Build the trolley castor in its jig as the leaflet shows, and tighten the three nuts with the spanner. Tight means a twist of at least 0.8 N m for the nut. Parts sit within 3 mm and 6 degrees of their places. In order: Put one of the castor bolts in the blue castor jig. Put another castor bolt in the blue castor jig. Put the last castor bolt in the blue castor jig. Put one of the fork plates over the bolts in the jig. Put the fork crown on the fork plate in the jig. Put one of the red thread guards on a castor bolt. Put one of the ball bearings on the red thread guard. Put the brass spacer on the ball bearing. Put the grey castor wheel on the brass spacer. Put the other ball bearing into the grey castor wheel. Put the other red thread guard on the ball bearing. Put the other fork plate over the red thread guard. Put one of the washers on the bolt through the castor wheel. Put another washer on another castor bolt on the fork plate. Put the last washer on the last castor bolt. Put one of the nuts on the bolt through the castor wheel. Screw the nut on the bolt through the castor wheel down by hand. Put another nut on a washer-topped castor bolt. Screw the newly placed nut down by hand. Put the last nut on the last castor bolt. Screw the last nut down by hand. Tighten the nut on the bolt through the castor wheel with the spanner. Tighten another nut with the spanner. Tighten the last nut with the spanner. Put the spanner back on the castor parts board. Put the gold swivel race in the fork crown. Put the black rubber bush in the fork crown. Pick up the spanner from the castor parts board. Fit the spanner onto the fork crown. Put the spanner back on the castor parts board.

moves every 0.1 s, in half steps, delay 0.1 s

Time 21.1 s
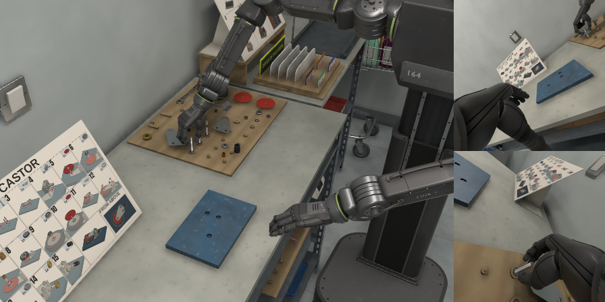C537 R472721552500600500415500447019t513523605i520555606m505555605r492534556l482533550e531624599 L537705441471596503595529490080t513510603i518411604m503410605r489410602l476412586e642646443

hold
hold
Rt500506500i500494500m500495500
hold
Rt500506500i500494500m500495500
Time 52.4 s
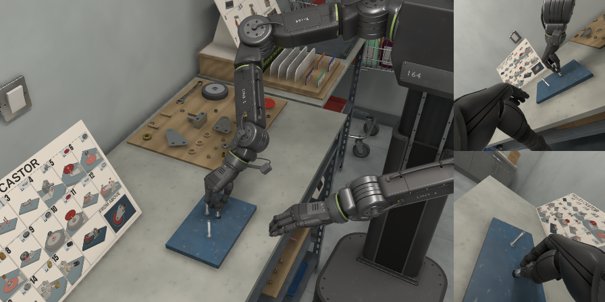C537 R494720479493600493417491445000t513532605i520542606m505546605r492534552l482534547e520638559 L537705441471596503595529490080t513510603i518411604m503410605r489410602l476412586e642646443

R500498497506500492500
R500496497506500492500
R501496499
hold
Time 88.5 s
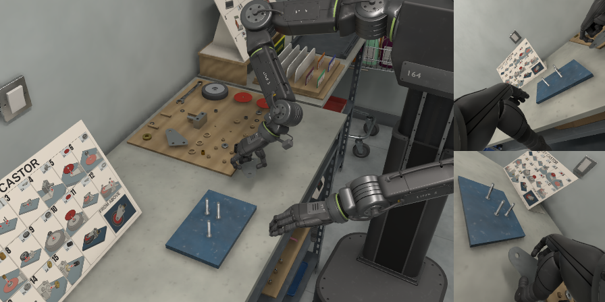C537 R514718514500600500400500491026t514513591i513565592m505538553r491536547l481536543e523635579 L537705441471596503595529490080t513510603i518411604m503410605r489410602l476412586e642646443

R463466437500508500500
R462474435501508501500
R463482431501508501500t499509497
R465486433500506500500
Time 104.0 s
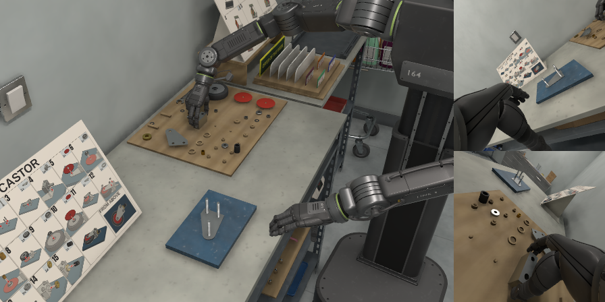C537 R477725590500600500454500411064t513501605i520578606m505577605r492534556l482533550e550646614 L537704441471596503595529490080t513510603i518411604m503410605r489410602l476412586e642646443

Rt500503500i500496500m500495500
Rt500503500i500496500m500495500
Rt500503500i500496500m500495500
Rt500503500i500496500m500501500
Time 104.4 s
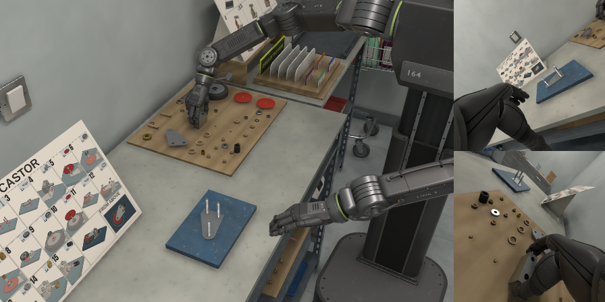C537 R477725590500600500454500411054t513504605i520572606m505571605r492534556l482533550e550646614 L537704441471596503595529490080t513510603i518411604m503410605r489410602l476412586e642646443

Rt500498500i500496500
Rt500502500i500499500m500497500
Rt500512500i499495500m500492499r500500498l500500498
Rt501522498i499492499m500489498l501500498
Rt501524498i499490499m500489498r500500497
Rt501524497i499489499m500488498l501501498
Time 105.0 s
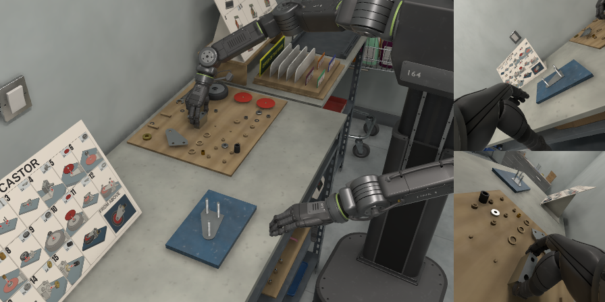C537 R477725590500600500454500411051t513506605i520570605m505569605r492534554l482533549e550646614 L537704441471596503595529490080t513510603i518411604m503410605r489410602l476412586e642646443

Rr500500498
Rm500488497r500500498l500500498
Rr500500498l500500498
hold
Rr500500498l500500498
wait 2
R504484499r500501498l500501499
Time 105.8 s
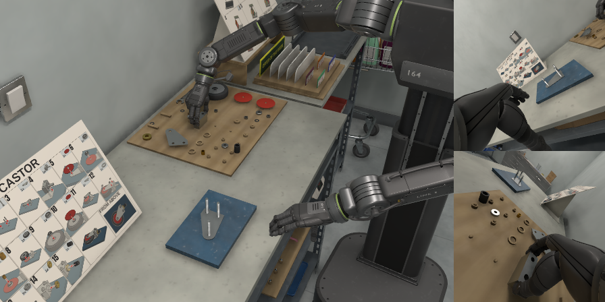C537 R477725590500600500454500411050t513506605i519569605m505569605r492533549l482533544e550646614 L537704441471596503595529490080t513510603i518411604m503410605r489410602l476412586e642646443

R504468496500502500500
R507452483500514500500
R511442464500526500500
R513448427501540501500
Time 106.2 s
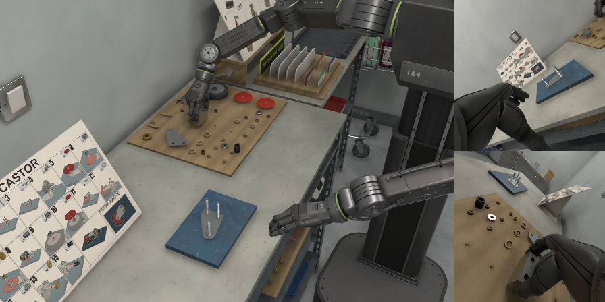C537 R477720589500600500450500413050t513506605i519569605m505569605r492534548l482534543e551643617 L537705441471596503595529490080t513510603i518411604m503410605r489410602l476412586e642646443

R515462399501546501500i500489499r500501500l500501499
R515480399499540501500
R514490419496530501500
R509492441497522500500r499501499e458450465
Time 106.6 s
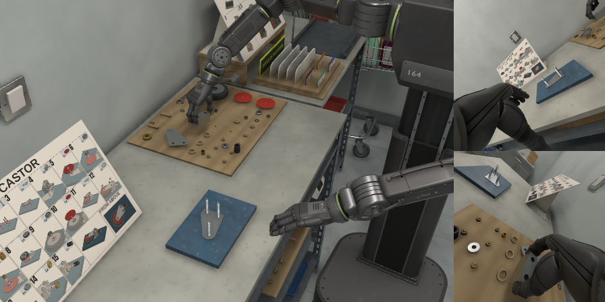C537 R479714573499600502430501428050t513506605i520569605m505569605r492535547l482535543e548627618 L537704441471596503595529490080t513510603i518411604m503410605r489410602l476412586e642646443

R509494450497520500500e460456463 Le499500501
R510494451497518500500e467474468
R513494448497518500500e481494482
R514492429499526499500e491524492 Le497502503
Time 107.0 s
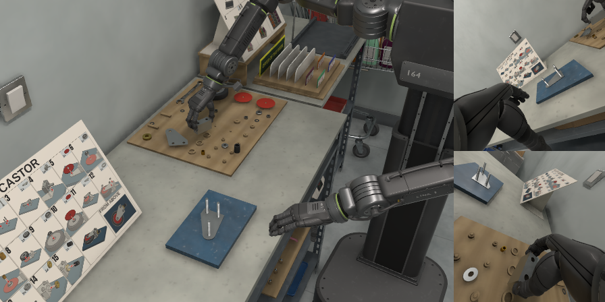C537 R480714564500600500422500437050t513506605i520569606m505569605r491536547l482535542e541619612 L537704441471596503595529490080t513510603i518411604m503410605r489410602l476412586e642646443

R516490398500540500500e483544483 Le497500503
R515486369499552501500
R516480355500560503500
R518478351500562503500
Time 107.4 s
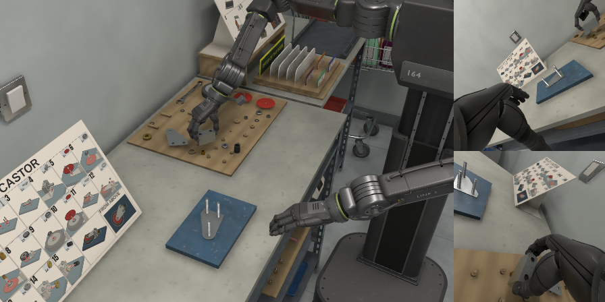C537 R483713546501600500409501458050t513506605i520569606m505569605r491536547l482535542e538624609 L537704441471596503595529490080t513510603i518411604m503410605r489410602l476412586e642646443

R518478348500560503500
R519480347500560503500
R520480344500560503500
R520482344500560500500e448494308
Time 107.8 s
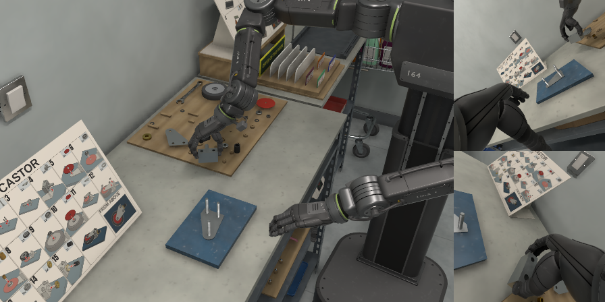C537 R485709519500600500400500494050t513506605i520569606m505569605r491536547l482535542e525626588 L537705441471596503595529490080t513510603i518411604m503410605r489410602l476412586e642646443

R521482345500560500500e470494305
R520482357500556500500e490498317
R519488374500550500500e508502330
R516498400500538500500e519498358
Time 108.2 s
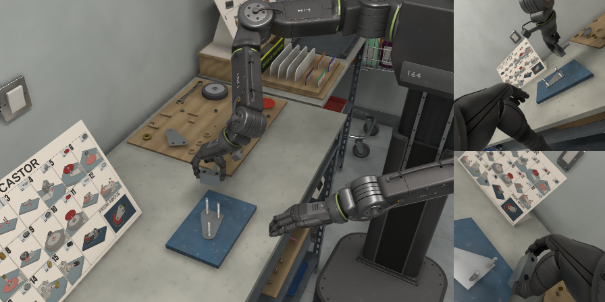C537 R488707492500600500404500529050t513506605i520569606m505569605r491536547l482535542e519626555 L537705441471596503595529490080t513510603i518411604m503410605r489410602l476412586e642645443

R513508430500526500500e521506396
R508514461
R505510485499506501500
hold
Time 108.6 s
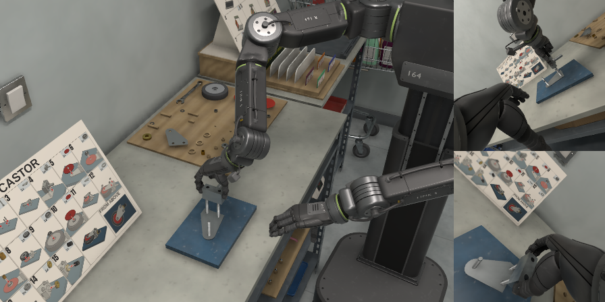C537 R490709480501600500410500543050t513506605i520569606m505569605r491536547l482535542e522627536 L537705441471596503595529489080t513510603i518411604m503410605r489410602l476412586e642645443

R503498500
hold
hold
hold
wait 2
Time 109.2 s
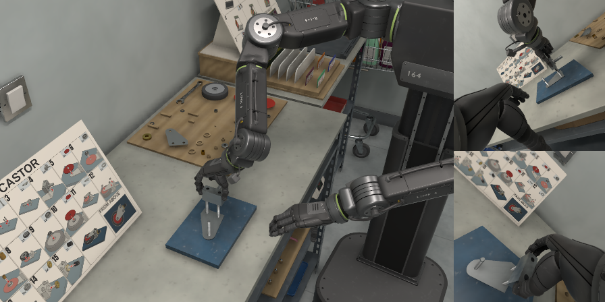C537 R490709480500600500410500544050t513506605i520569606m505569605r491536547l482535542e522627535 L537705441471596503595529490080t513510603i518411604m503410605r489410602l476412586e642645443

hold
hold
hold
R503496503
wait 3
R499496501504500499500
R497494503507500499500
hold
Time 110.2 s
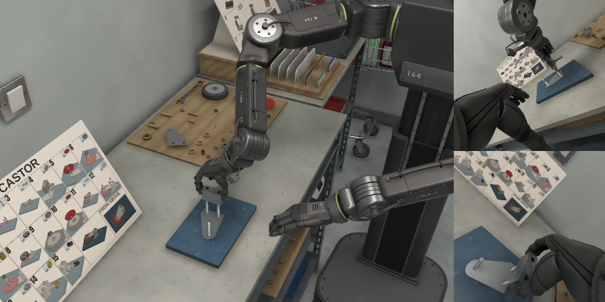C537 R490709480500600500410500544050t513506605i520569606m505569605r491536547l482535542e522627535 L537705441471596503595529490080t513510603i518411604m503410605r489410602l476412586e642645443

hold
Rt502523497
hold
hold
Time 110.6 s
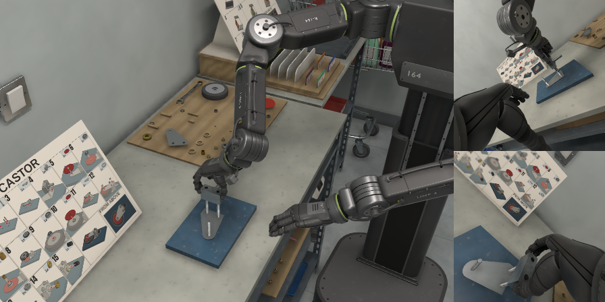C537 R489709480501600503410499544050t513506605i520569606m505569605r491536547l482535542e522627534 L537705441471596503595529490080t513510603i518411604m503410605r489410602l476412586e642645443

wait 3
R501498501
R501500501
R501502501
R503504503
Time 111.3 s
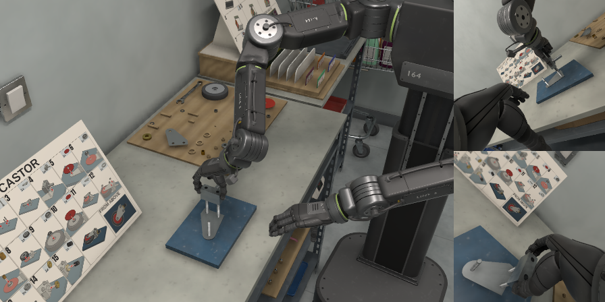C537 R489709480501600503410499544050t514506605i520569606m505569605r491536547l482535542e522627534 L537705441471596503595529490080t513510603i518411604m503410605r489410602l476412586e642645443

R503504503
R503504503
R503506503
R503508503
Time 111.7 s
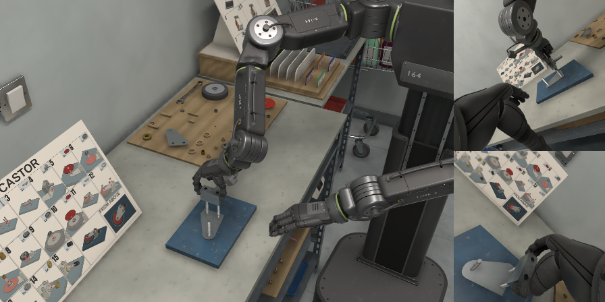C537 R489710481500600503410499544050t514506605i520569605m505569605r491536547l482535542e522628534 L537705441471596503595529490080t513510603i518411604m503410605r489410602l476412586e642645443

hold
hold
R503498500
R503490500
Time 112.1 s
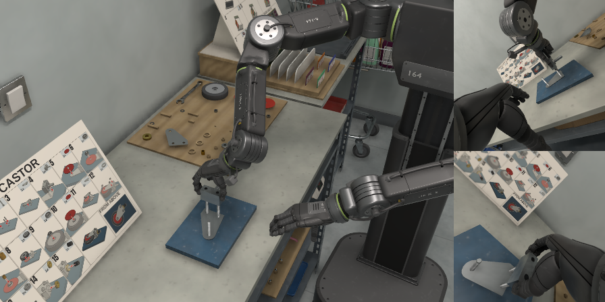C537 R489710481500600502410499544050t514506605i520569605m505569605r491536547l482535542e522628534 L537704441471596503595530490080t513510603i518411604m503410605r489410602l476412586e642645443

R501488501
hold
Rt500524497m500489498
hold
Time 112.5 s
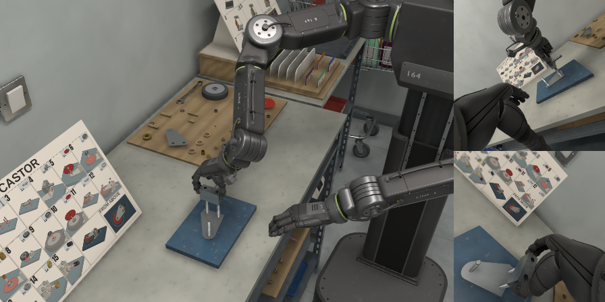C537 R488709481501600503410499544050t514506605i520569605m505569605r491536547l482535542e522628535 L537705441471596503595529489080t513510603i518411604m503410605r489410602l476412586e642645443

R504496502
hold
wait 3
R506498500
R507498499
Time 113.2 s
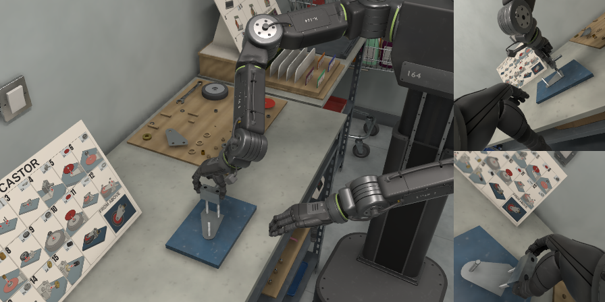C537 R489709481501600503410499544050t513506605i520569605m506569605r491536547l482535542e522627535 L537705441471596503595529490080t513510603i518411604m503410605r489410602l476412586e642645443

hold
R504498499
hold
hold
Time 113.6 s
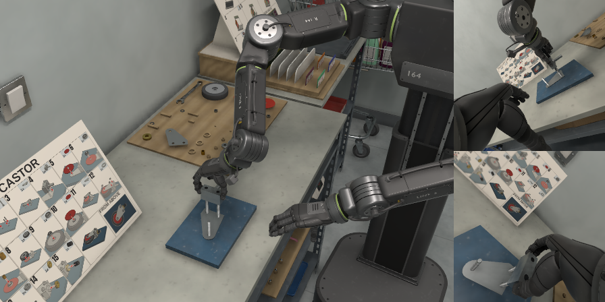C537 R489709480501600503410499544050t513506605i520569605m506569605r491536547l482535542e522628534 L537705441471596503595529490080t513510603i518411604m503410605r489410602l476412586e642645443

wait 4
R504496502
hold
R503498503
R503502503
R503504503
R504504502
R504504502
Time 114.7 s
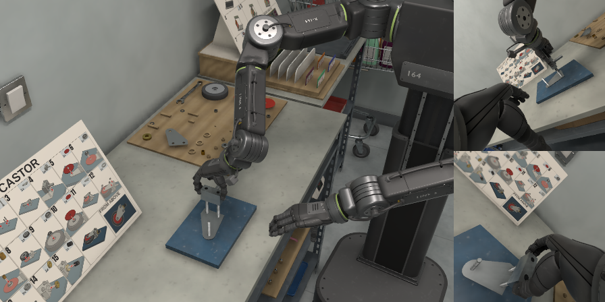C537 R489710481501600503410499544050t513506605i520569605m506569605r491536547l482535542e522628534 L537705441471596503595529490080t513510603i518411604m503410605r489410602l476412586e642645443

R504504502
hold
R501500501
hold
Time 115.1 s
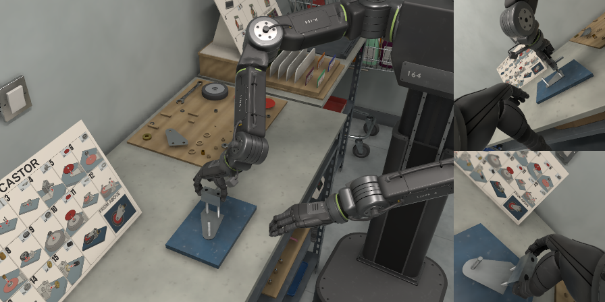C537 R489711481501600503410499544050t513506605i520569605m506569605r491536547l482535542e522629534 L537705441471596503595529490080t513510603i518411604m503410605r489410602l476412586e642645443

hold
hold
R504502499
R504510499
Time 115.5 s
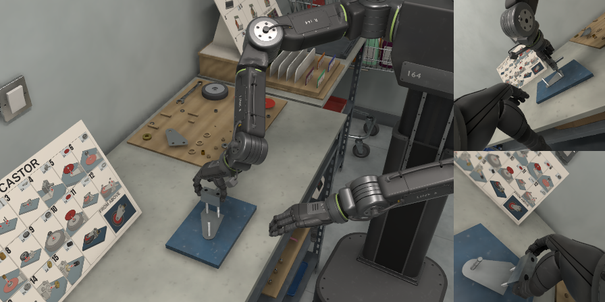C537 R489711481501600503410499544050t513506605i520569605m506569605r491536547l482535542e522629534 L537705441471596503595529490080t513510603i518411604m503410605r489410602l476412586e642645443

R504520499
R504526502
R503532500t502524497m499488498
R503534500
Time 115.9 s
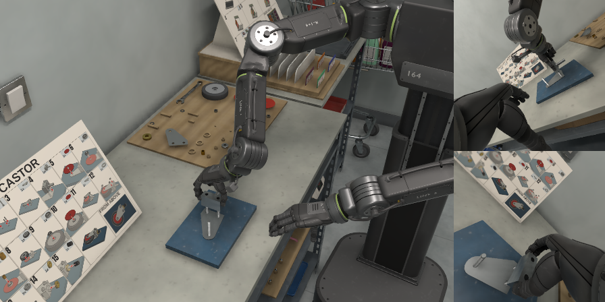C537 R489716480501600503410499544050t513506605i520569605m506569605r491536547l482535542e523631533 L537705441471596503595529490080t513510603i518411604m503410605r489410602l476412586e642645443

R503532500e510520475
R504524499
R503516500
R503510500
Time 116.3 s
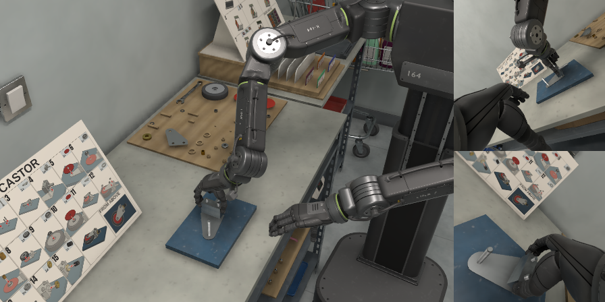C537 R489721480501600503410499544050t514506605i520569605m505569606r491536547l482535542e524634530 L537705441471596503595529490080t513510603i518411604m503410605r489410602l476412586e642645443

hold
R504500502
hold
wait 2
Rt500518498i499492499m500491498
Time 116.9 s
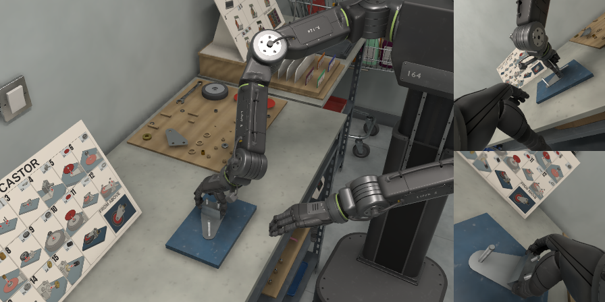C537 R489723480501600503410499544052t514505605i520570605m505569606r491536547l482535542e525635529 L537705441471596503595529490080t513510603i518411604m503410605r489410602l476412586e642645443

Rt500506500i500497500m500497500
Rt500499500i500501500m500501500
Rt500499500i500501500m500501500
Rt500499500i500502500m500502500
Rt500498500i500502500m500502500
Rt500495500i500507500m500507500r500499501l500500501
Rt499494500i500508500m500508500
R501498501t499497500r500499505l501498504
Rt499500500r500499504l501498505
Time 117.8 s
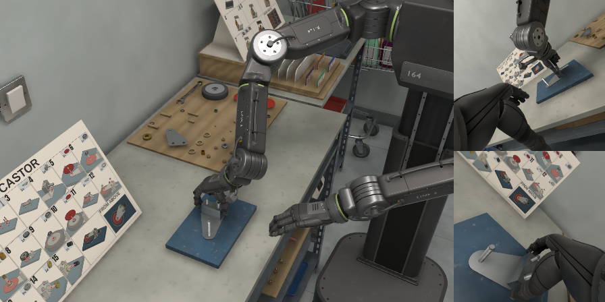C537 R489723480501600503410499544065t514499605i520577606m505577606r491535548l481535543e525635529 L537705441471596503595529490080t513510603i518411604m503410605r489410602l476412586e642645443

hold
Rr500500504
Rr500500504l500500501
Rr500500502l500500501
